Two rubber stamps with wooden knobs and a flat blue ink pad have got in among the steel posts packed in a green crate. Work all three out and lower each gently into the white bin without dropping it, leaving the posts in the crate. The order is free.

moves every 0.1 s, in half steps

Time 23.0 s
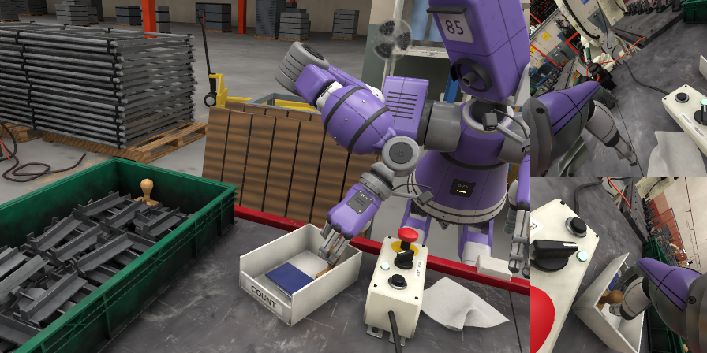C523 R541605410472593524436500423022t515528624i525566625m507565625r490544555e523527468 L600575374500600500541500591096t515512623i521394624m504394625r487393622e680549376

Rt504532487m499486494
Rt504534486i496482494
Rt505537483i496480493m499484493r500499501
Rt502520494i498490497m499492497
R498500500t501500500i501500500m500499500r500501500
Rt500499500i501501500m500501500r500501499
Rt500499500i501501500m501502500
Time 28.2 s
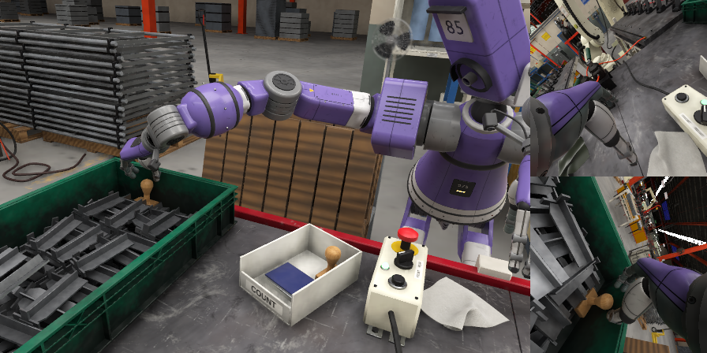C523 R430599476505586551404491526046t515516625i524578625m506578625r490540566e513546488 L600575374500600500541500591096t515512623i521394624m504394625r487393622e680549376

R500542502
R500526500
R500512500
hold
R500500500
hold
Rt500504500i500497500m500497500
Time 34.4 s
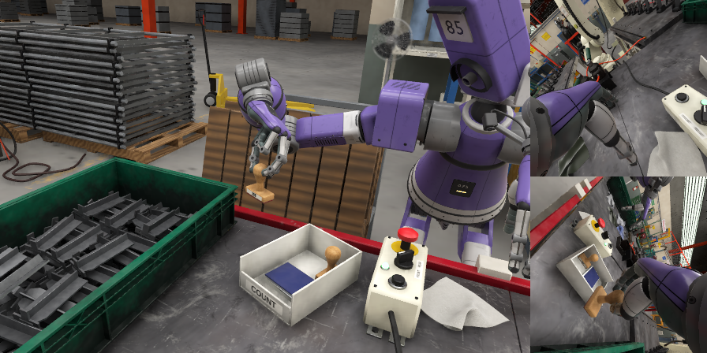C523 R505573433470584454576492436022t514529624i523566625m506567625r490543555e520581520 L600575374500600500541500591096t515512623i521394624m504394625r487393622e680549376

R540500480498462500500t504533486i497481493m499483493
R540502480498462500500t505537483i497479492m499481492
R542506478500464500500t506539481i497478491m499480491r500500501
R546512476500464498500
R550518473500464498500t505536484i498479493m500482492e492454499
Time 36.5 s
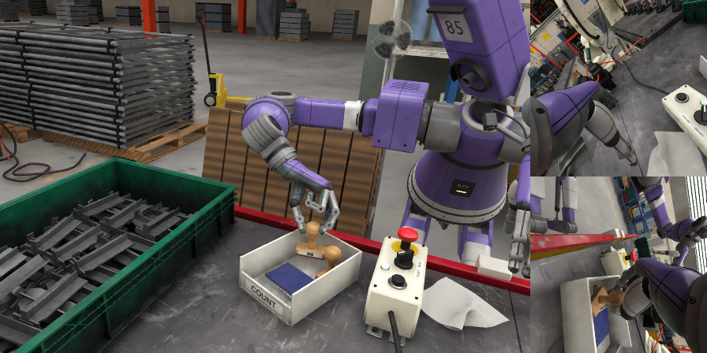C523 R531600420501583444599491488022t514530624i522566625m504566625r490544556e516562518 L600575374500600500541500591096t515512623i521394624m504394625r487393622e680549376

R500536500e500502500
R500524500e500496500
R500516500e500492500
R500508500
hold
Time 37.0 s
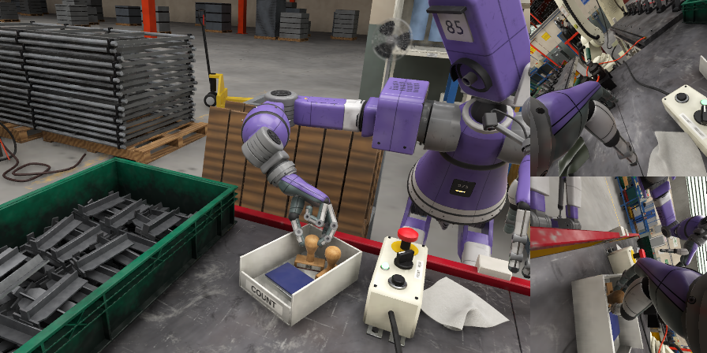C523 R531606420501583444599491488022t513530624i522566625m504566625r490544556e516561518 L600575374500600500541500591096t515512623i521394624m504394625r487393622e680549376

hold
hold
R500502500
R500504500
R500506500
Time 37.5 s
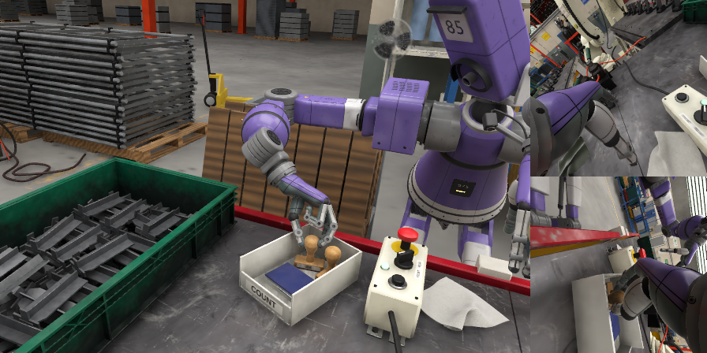C523 R531606420501583444599491488021t513530624i522566625m504566625r490544556e516560518 L600575374500600500541500591096t515512623i521394624m504394625r487393622e680549376

R500500500
hold
hold
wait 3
Rt502525491i499486496m501487495
R500498500t500504499i500498499m500498499
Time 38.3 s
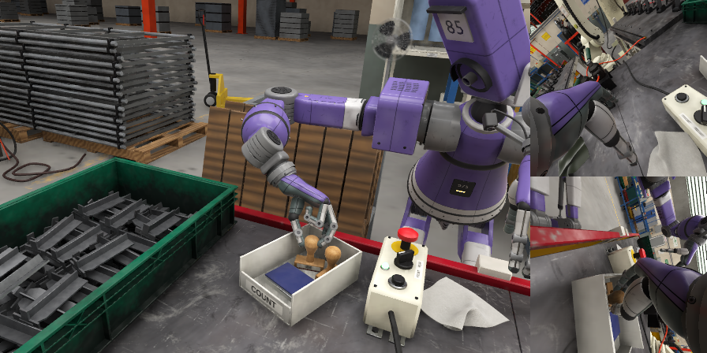C523 R531606420501583445599491488022t513529624i522566625m504567625r490544556e516559518 L600575374500600500541500591096t515512623i521394624m504394625r487393622e680549376

Rt500499500i500501500m500501500
R500496500t500499500i499502500m500501500
Rt500499500i499502500m500501500
R500496500t500499500i500502500m500502500
Rt501492500i500507500m500508500r500499503
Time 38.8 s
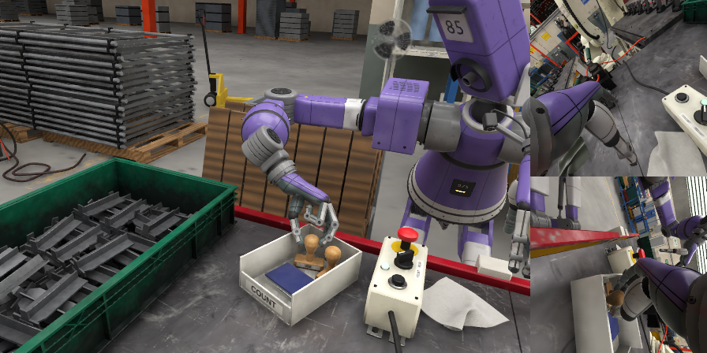C523 R531605420501583444599491488029t512526624i522570625m504570625r490544556e516560518 L600575374500600500541500591096t515512623i521394624m504394625r487393622e680549376

R500496500t502491500i501508500m501509500r500497506
R500488500t502493500i501506500m502505500r500497507
R500476502t501498500i501501500m502500500r500498506e498512500
R500458502t501500500i501499500e498506502
R502440504504500502500r500500502
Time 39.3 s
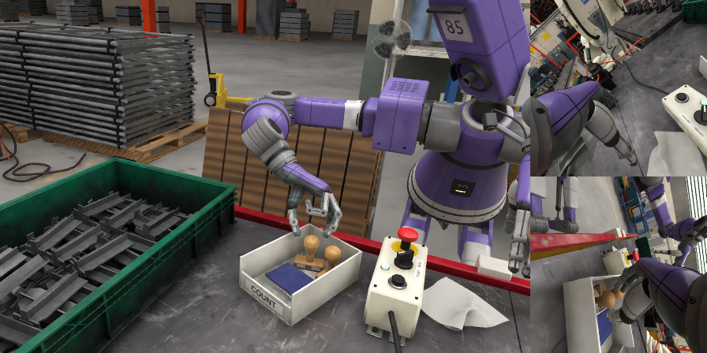C523 R531598420501583445599491488043t515518624i523576625m506576625r490540565e516562518 L600575374500600500541500591096t515512623i521394624m504394625r487393622e680549376

R511424509512500501500
R518414516518498500500r500500501
R520416522522498500500
R520422522524498502500
R518432518522498502500
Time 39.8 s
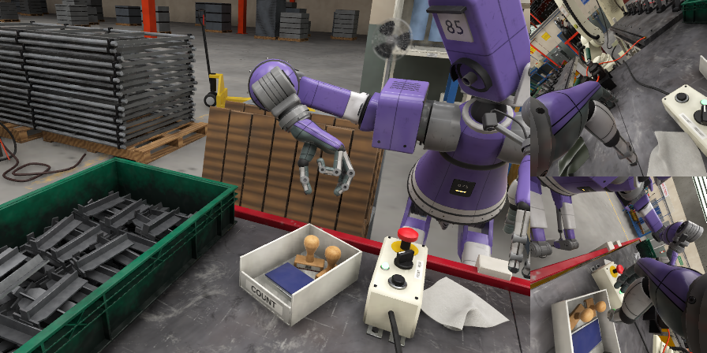C523 R535577426500592461599495488042t515518624i524576625m506575625r490540566e517544516 L600575374500600500541500591096t515512623i521394624m504394625r487393622e680549376

R515444515520498500500
R511456513516500499500
R509470509510500499500
R505482506
R500494502502500500500
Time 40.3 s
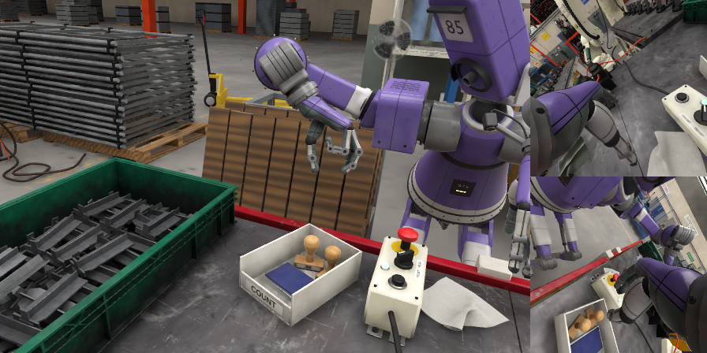C523 R538568429501596470599496488043t515518624i524576625m506575625r490540566e519533513 L600575374500600500541500591096t515512623i521394624m504394625r487393622e680549376

hold
hold
R500502500
hold
hold
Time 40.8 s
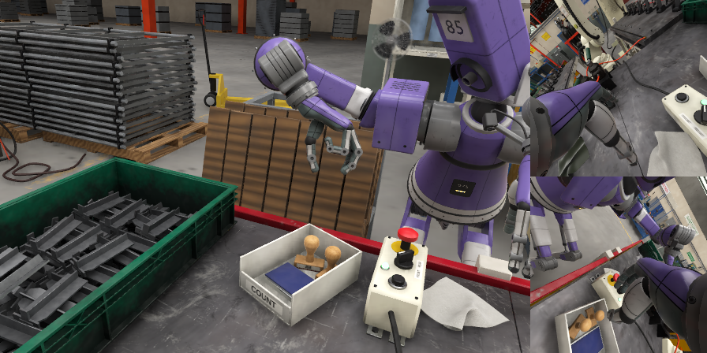C523 R538568429501596471599496488043t515518624i524576625m506575625r490540566e519533513 L600575374500600500541500591096t515512623i521394624m504394625r487393622e680549376

hold
hold
hold
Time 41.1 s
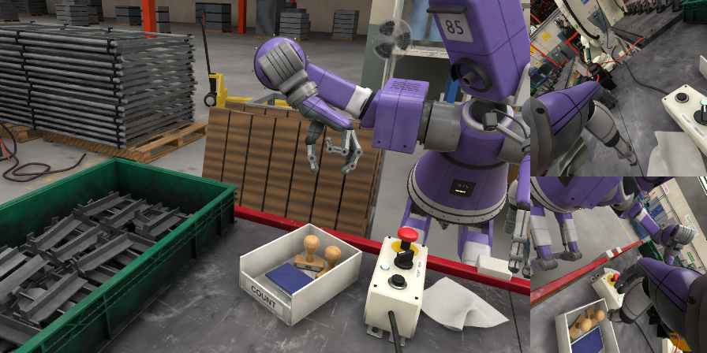C523 R538568429501596471599496488043t515518624i524576625m506575625r490540566e519533513 L600575374500600500541500591096t515512623i521394624m504394625r487393622e680549376

hold
hold
hold
hold
hold
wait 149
done
